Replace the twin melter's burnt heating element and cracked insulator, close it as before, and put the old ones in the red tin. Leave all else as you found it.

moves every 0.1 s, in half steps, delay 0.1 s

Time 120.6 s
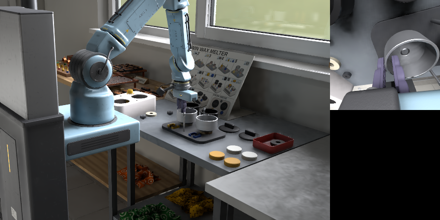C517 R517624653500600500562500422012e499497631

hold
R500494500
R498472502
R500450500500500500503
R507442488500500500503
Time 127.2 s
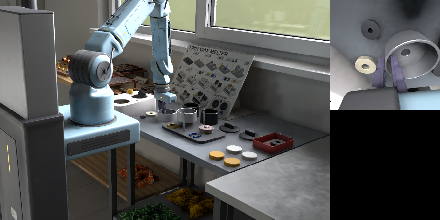C517 R498633677500600500562500422011e487505652

R500450502500500500540
R509440488500500500540
R523442471500500500540
R542458452500500500539
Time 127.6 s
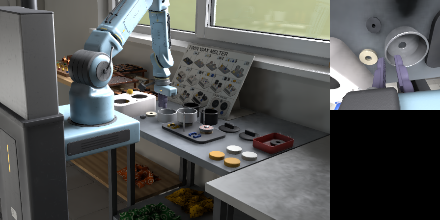C517 R499623675500600500562500422030e486496643

R553474435
R561488425
R564496423
R564500423
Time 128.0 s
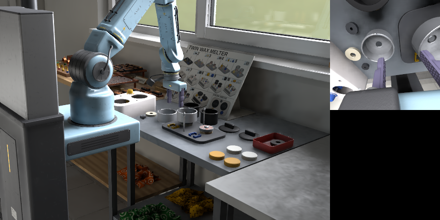C517 R508618663500600500562500422062e491493634

R565500425e547500434
R564500423e547502432
R564502423e539504436
R561502425e533506440
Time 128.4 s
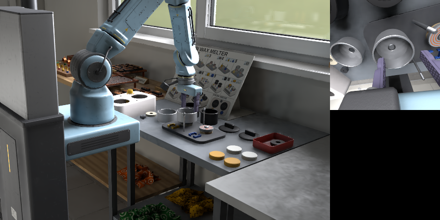C517 R524618644500600500562500422062e503493616

R559504429
R547514444
R530522463
R515516481
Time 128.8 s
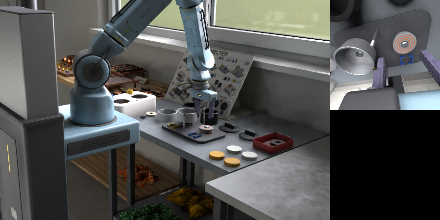C517 R534619631500600500562500422062e508494608

hold
hold
hold
R500526500
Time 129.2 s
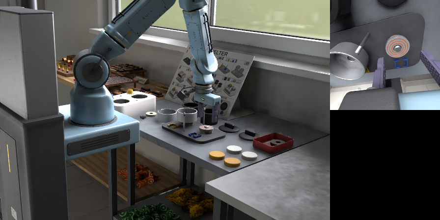C517 R536621629500600500562500422062e510496607

R500550500
R502552500
R502534498
R502518498
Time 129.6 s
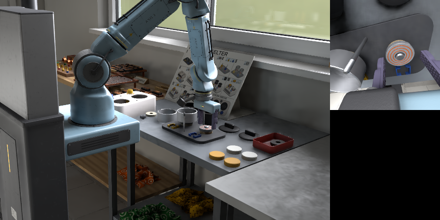C517 R536629629500600500562500422062e514502611

R502506498
hold
R500498498500500500483
hold
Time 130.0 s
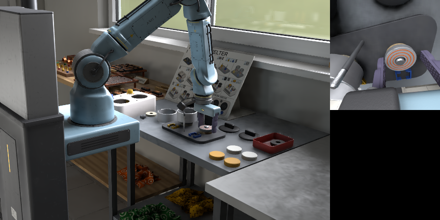C517 R536631628500600500562500422062e515503611

R502500498
hold
hold
hold
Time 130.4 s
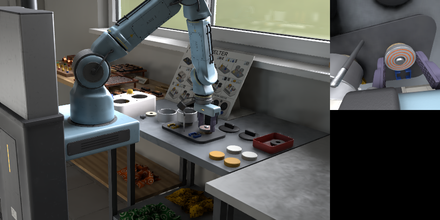C517 R536631628500600500562500422053e515503611

R502500500500500500490
hold
hold
hold
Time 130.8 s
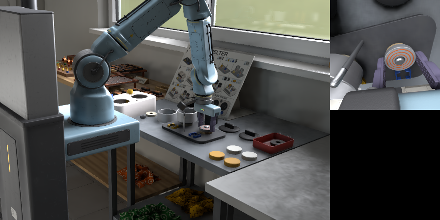C517 R536631628500600500562500422053e515503611

hold
R500480500
R498456500
R484440509
R465440522
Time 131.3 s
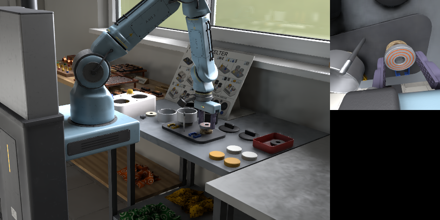C517 R536625628500600500562500422053e510497608

R442458537
R424478546
R414492554
R412498554
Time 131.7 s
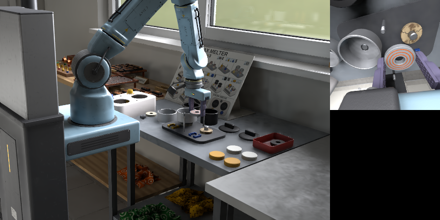C517 R523617637500600500562500422053e500490616

R412500554
R414502554
R418508550
R420516548
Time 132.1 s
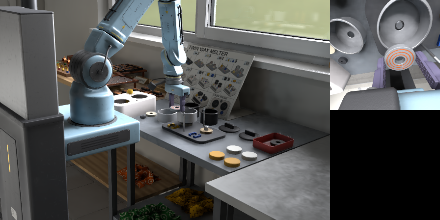C517 R504618649500600500562500422053e488489630

R424534546
R430550545
R442560537
R457560526
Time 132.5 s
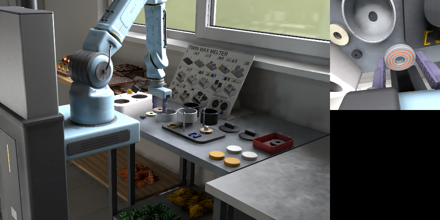C517 R488626659500600500562500422053e480496648

R481556513
R494548504
R500528500
R500510498
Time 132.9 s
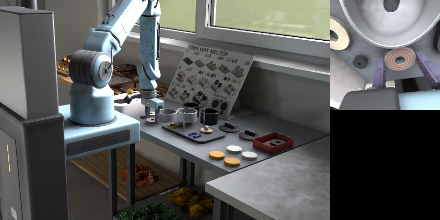C517 R484637661500600500562500422053e480504656

hold
hold
R500502500500500500510
R500500500500500500507
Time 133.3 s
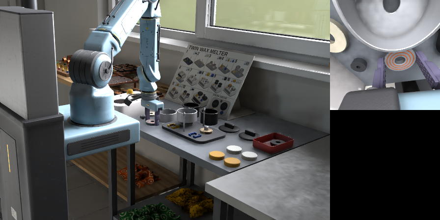C517 R484637661500600500562500422053e480505657

R500498500
R498494502
R498484502
R500470500500500500496
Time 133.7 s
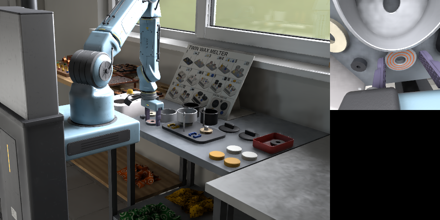C517 R484637661500600500562500422060e479503656

R516452489500498500500
R535438478500494500500
R554434465500492500500
R566440457500490500500
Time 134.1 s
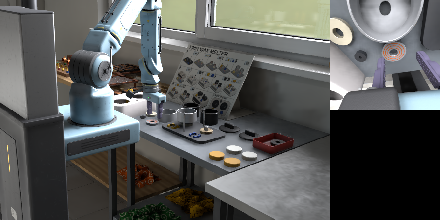C517 R488627659500600500564500423056e480496647

R574460451500490500500
R580480448500488500500
R586494446500488500500
R587498442500488500500
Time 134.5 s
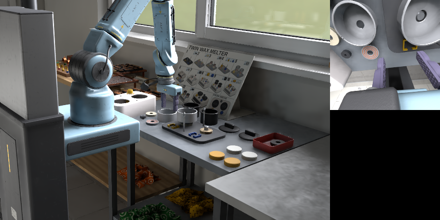C517 R503618649500600500570500428056e490489629

R589500440500488500500
R589502442500488500500e558516421
R585506444500488500500e555520425
R576510448500488500500
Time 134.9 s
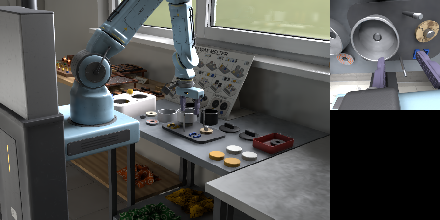C517 R524618635500600500577500436056e505492609

R556524463500492500500
R537534476500496500500
R520526489
hold
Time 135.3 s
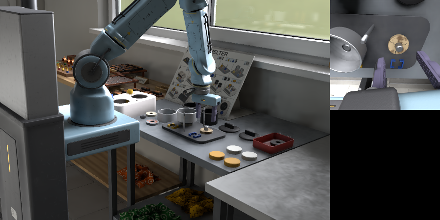C517 R535624627499600500580501440056e512498604

hold
hold
R498524502
R498546502
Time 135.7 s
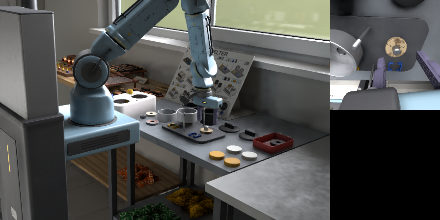C517 R535624627500600500580500440056e512498604

R500548502
R500532498
R502516498
R504506498
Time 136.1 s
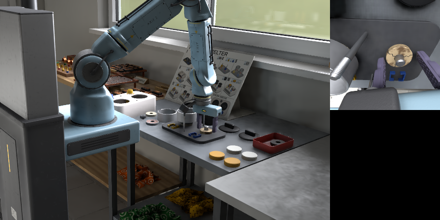C517 R535633627500600500580500440056e516504609

hold
hold
R500500500500498500484
hold
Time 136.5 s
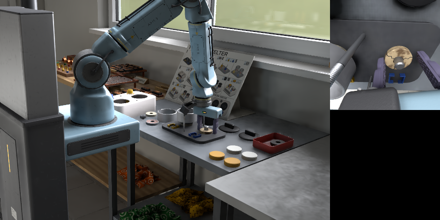C517 R536633627500600500580500440056e517505609

hold
hold
hold
R500500500500500500492
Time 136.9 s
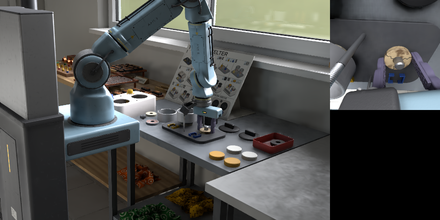C517 R536633627500600500581500441046e517505609

hold
hold
R500468500
R502438498
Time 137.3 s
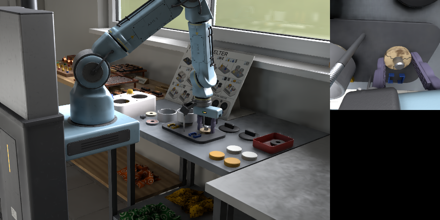C517 R536633627500600500581500441045e517505609

R514428489
R531442481500498500500
R553462468500494500500
R570478457500490500500
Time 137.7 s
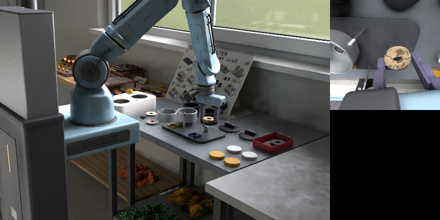C517 R539620625500600500581500441045e512496600

R582490452500490500500
R586492448500490500500
R584490448500490500500
R584490448500490500500
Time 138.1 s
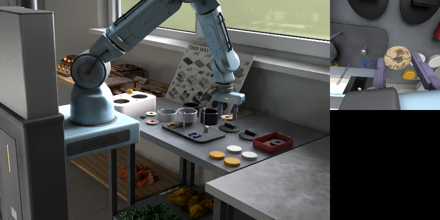C517 R555617615500600500585500448045e516500587

R584490448500490500500
R584492448500490498500
R580496450500492498500
R572504457500492500500
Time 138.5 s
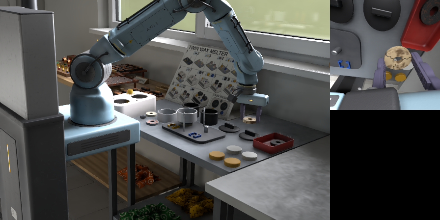C517 R574615603500600500589500454045e521507578

R555526467500494500500
R535546478500496498500
R518550489
R506544496e518532493
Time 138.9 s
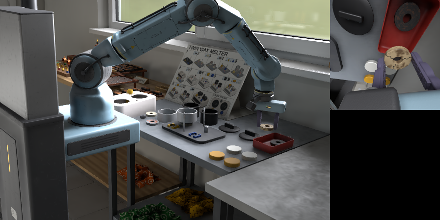C517 R586620596500600500591500459045e527516574

R500524500500500500500
hold
hold
hold
